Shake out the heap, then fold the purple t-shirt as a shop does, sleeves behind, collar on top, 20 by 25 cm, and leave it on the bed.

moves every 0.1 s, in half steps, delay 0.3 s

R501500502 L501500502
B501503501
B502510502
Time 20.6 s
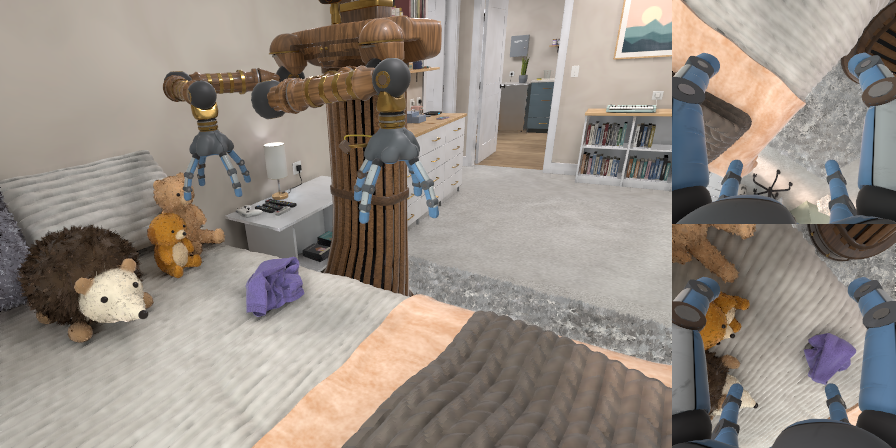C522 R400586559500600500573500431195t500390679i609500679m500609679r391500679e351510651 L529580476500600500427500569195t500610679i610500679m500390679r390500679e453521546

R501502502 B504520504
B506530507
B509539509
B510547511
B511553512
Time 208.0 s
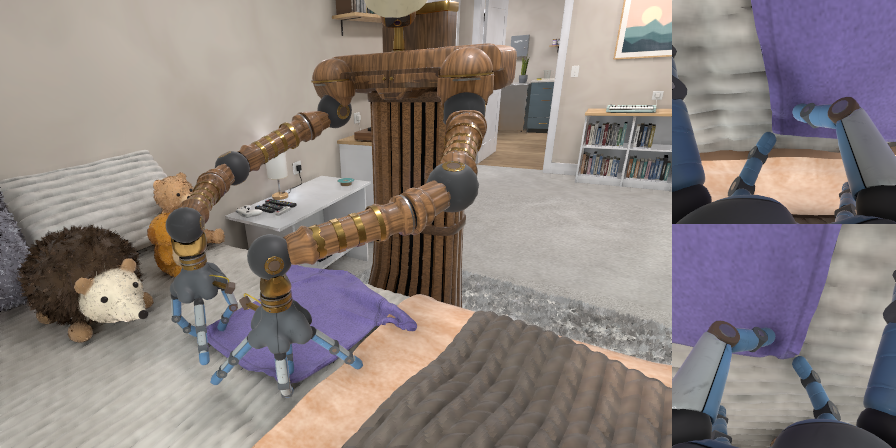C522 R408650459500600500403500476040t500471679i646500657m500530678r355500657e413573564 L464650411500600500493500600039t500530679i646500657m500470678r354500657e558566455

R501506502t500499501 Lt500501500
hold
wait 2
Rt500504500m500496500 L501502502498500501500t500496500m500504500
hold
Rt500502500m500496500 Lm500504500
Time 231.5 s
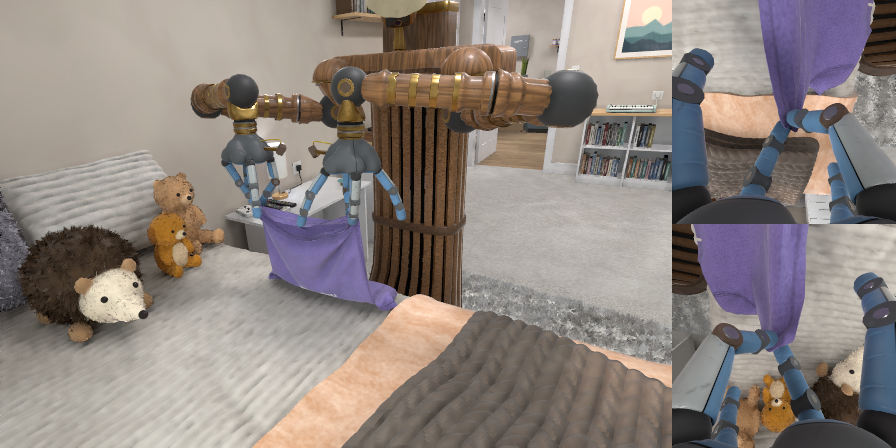C522 R437583503496600494404494471000t500475678i616500677m500494676r385500677e391524600 L503584461496600494488505599000t500519678i616500677m500499678r384500677e608524448

R477542465 L477540465
R477542465e506520477 L477540465
R477540465e508516473 L477540465
R478540467500500500500e508520473 L478540467500500500500
R478540467e511522469 L477540465
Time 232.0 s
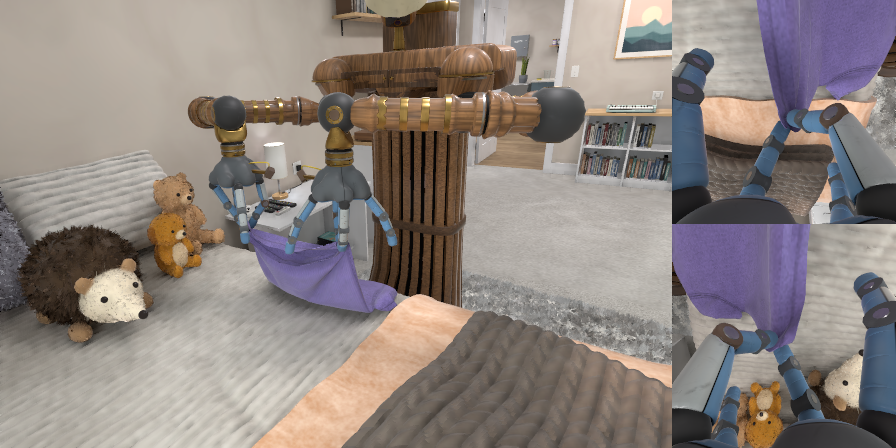C522 R430595493496600495404495471000t500475678i616500677m500494676r385500677e392531593 L496595450497600495488505599000t500519678i616500677m500499678r384500677e603531447

R478540464e512522468 L475540466
R477540465500500500500e512524471 L477542465500500500500
R477540465e514520467 L478540464
R477542465e513518470 L477540465
R477542465e515522468 L478542467e481510501
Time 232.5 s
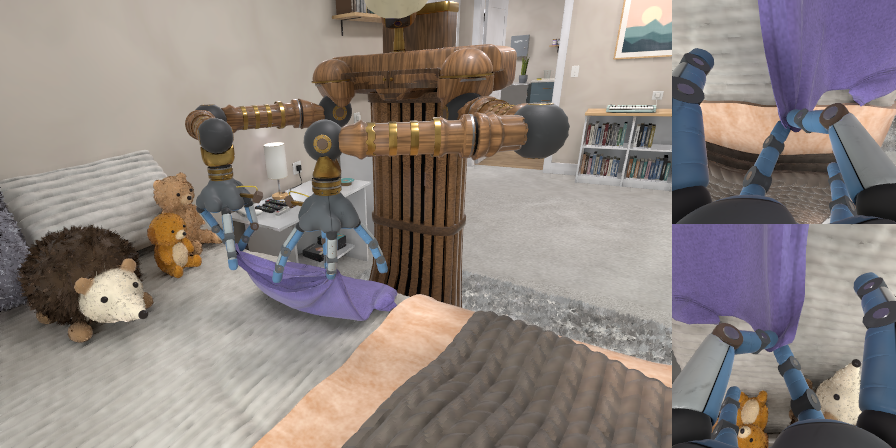C522 R423606482497600496404496471000t500475678i616500677m500494676r385500677e394537586 L489607440497600496488504599000t500519678i616500677m500499678r384500677e596538446

R477540465500500500500e517522467 L476540468500500500500e466516503
R478542467e518524469 L478542467
R478542467e521522462 L477544465
R478542467500500500500e521522467 L477542465500500500500
R479544468e523520463 L477542469
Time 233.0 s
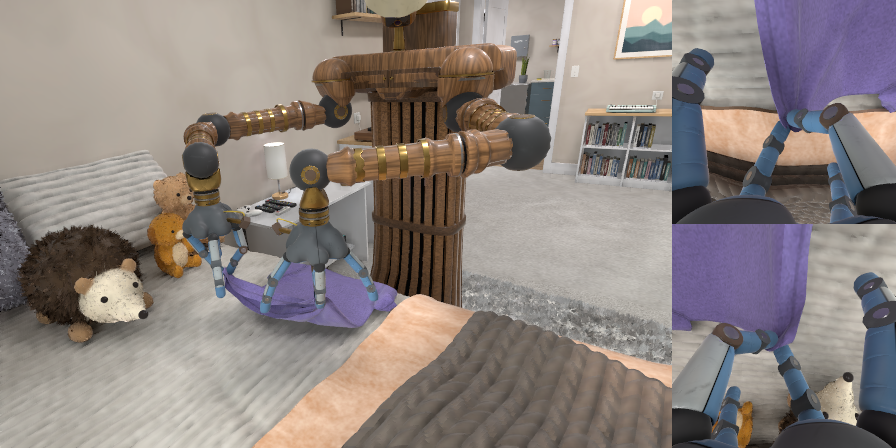C522 R416618472498600497404497471000t500475678i616500677m500494676r385500677e398543578 L482618429498600497488502599000t500519678i616500677m500499678r384500677e588543446

R479544468500500500500 L479544468500500500500
R480540466500500500500 L478540467
R479546468500500500500 L479546468500500500500
R479546468500500500500 L479546468
R480546470502500499500 L480546470501500497500
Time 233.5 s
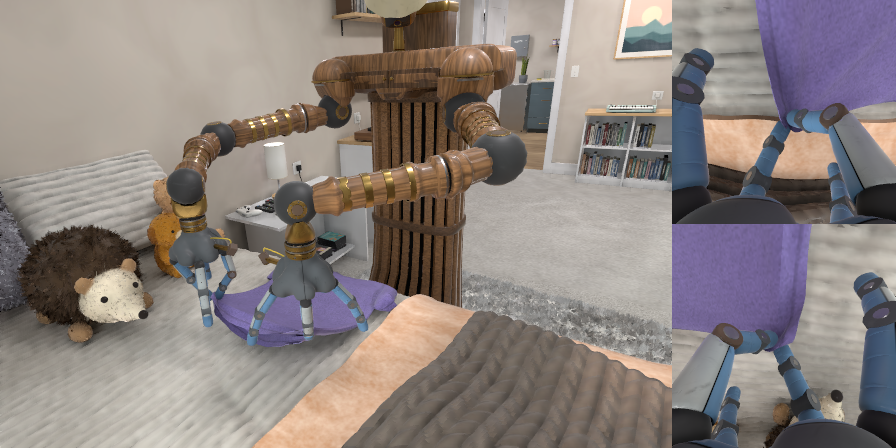C522 R410630462499600498404499471000t500475678i616500677m500494676r385500677e404550569 L476630419499600499488501599000t500519678i616500677m500499678r384500677e578550448

R481546472 L481544472e445520518
R483542475 L483542478e451516516
R487536480 L487538480498500501500e458518516
R490528485 L490528485e463512513
R494522492 L493520490e472512512
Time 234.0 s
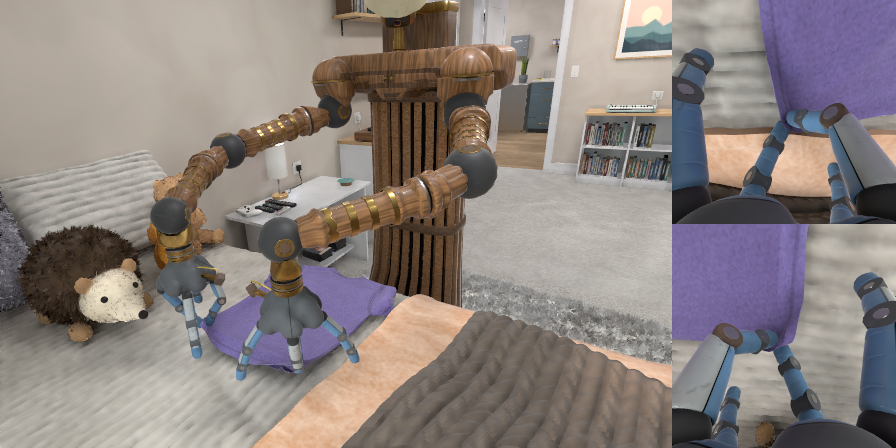C522 R404644452501600500404501471000t500475678i616500677m500494676r385500677e416558555 L469644409501600501488500599000t500519678i616500677m500499678r384500677e564558452

R498512497 L495510496e479508509
hold
hold
hold
hold
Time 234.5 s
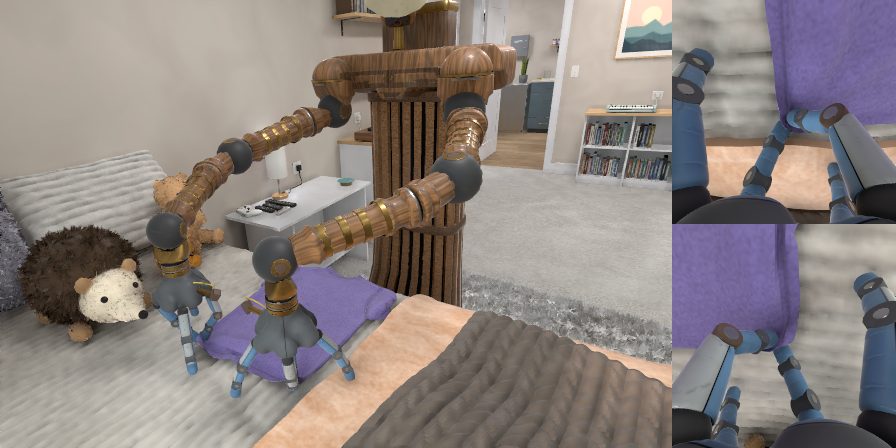C522 R402649449500600500404500471000t500475678i616500677m500494676r385500677e420561551 L467649407500600500488500599000t500519678i616500677m500499678r384500677e559560454

hold
L501500502
L500500500
hold
hold
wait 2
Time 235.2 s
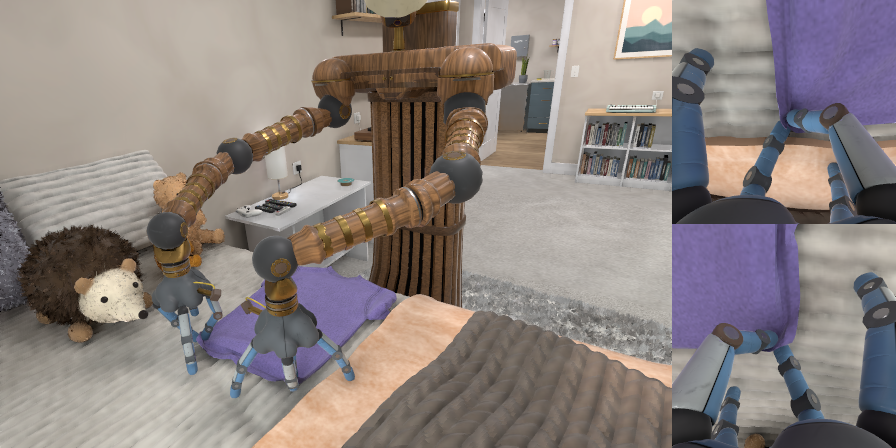C522 R402649449500600500404500471000t500475678i616500677m500494676r385500677e419561552 L467649406500600500488500599000t500519678i616500677m500499678r384500677e559560454

hold
Rt500509495i503500498m500493495r497500499
R499498503t500505498i515500492m500508501r486500493
Rt500500501i524500485m500526505r478500488
Rt500497501i522500486m500531503r483500490
Rt500495502i516500489m500531504r484500489
Ri510500492m500516500r490500492
Rt500499500i506500495r491500492
Rm500500499r495500495
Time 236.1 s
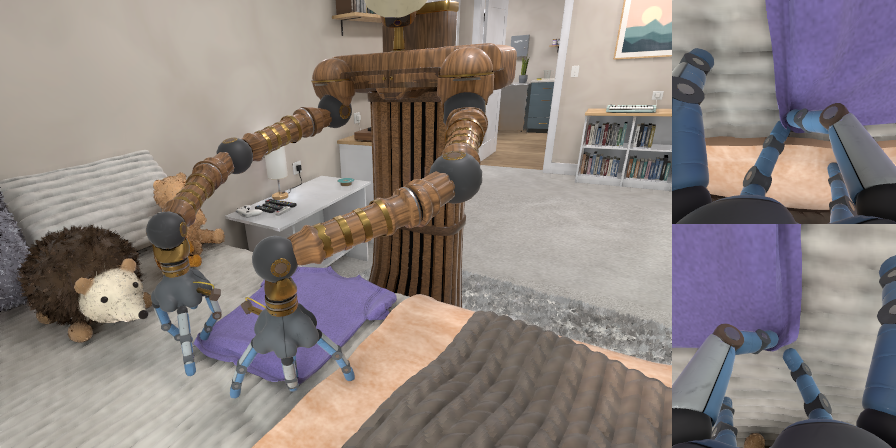C522 R402649449500600500404500471022t500475678i638500664m500516679r365500667e419561552 L467649406500600500488500599000t500519678i616500677m500499678r384500677e559560454

Ri504500496
R502500503r497500497
Ri504500496r497500497
Ri504500496r497500497
hold
Rr494500495
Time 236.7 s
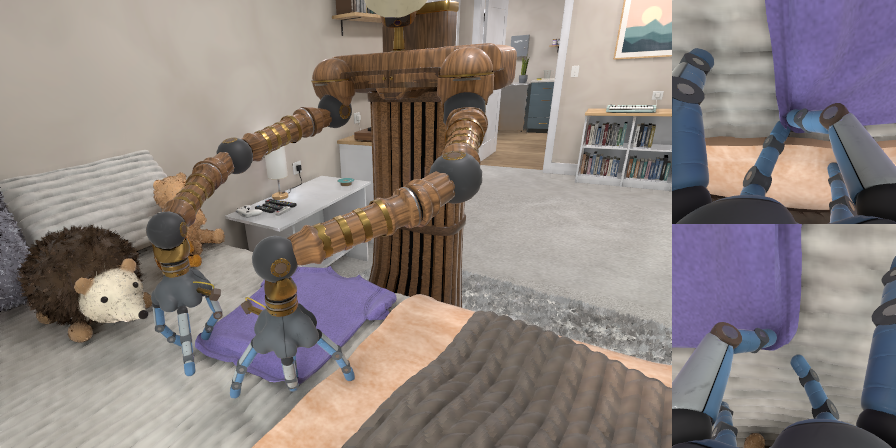C522 R402649449500600500404500471034t500473679i643500660m500527679r359500662e419561552 L467649406500600500488500599000t500519678i616500677m500499678r384500677e559560454

hold
hold
R502482503
R504464502
R507448503500498500500
R515440504500494500500e497466495
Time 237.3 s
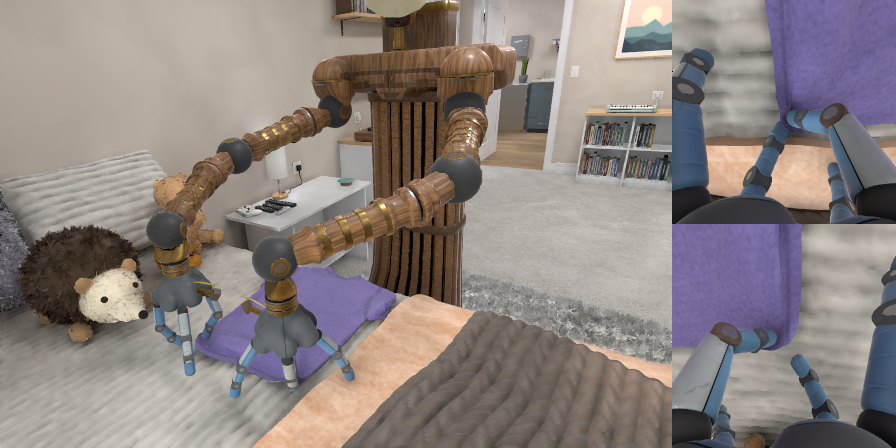C522 R402648449500600500404500471034t500473679i643500660m500527679r355500658e419561552 L467649406500600500488500599000t500519678i616500677m500499678r384500677e559560454

R524440511500482500500e489464502
R535446517502472499500e488468508
R549452523502468499500
R560458529502466499500
R570464533501466497500
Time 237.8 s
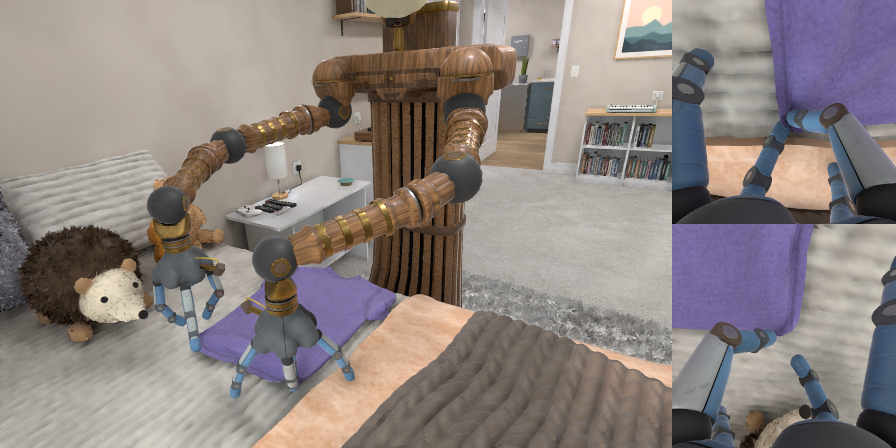C522 R406633450500600499408499462034t500473679i643500660m500527679r354500658e415553555 L467649406500600500488500599000t500519678i616500677m500499678r384500677e559560454

R574470535502466499500
R575480534502466499500e492484510
R574488532502466499500
R571494527502466499500
R569500524501468497500
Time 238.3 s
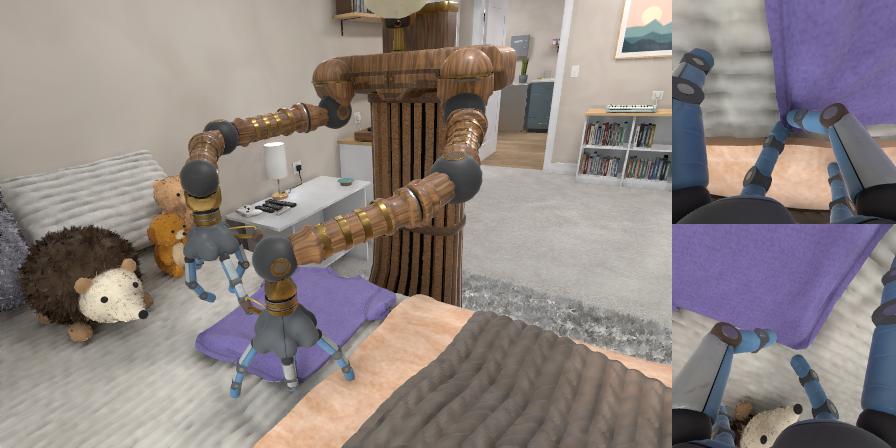C522 R424623458499600499425499434034t500473679i643500660m500527679r354500658e408547562 L467649406500600500488500599000t500519678i616500677m500499678r384500677e559561453

R569504524501468497500
R569504524502466499500e508498487
R572502522502466499500e510494486
R574502521502466499500
R573504519502466499500
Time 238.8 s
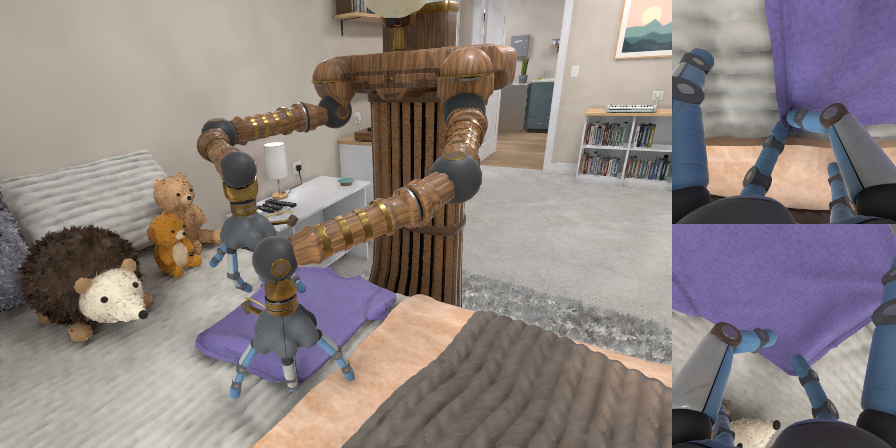C522 R443622466500600499450499413034t500473679i643500660m500527679r354500658e407547564 L467649406500600500488500599000t500519678i616500677m500499678r384500677e559561454

R571504520500468500500
R573504519500468500500e516500480
R573504519502466499500e519496475
R572504517501466497500
R570504516499468498500
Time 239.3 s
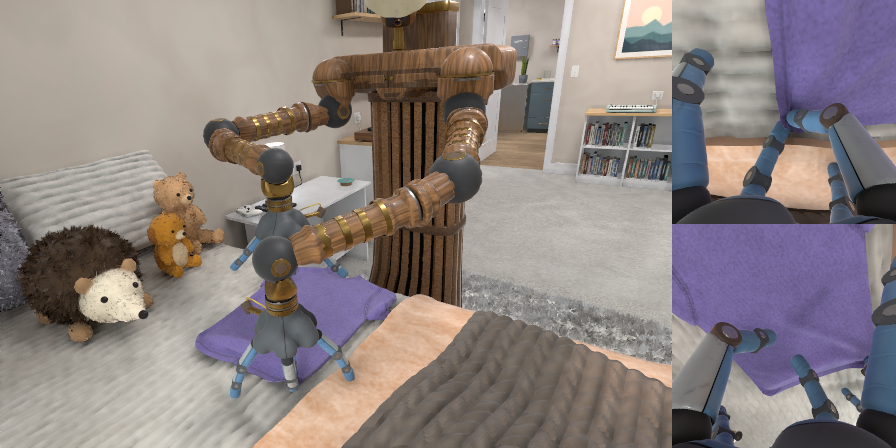C522 R463622471499600500481499402034t500473679i643500660m500527679r354500658e409547561 L467649406500600500488500599000t500519678i616500677m500499678r384500677e559560454

R568506515500468500500
R567506513502466499500
R565506512502466499500e524500475
R564508513500468500500e526498473
R561510512500468500500e529500471
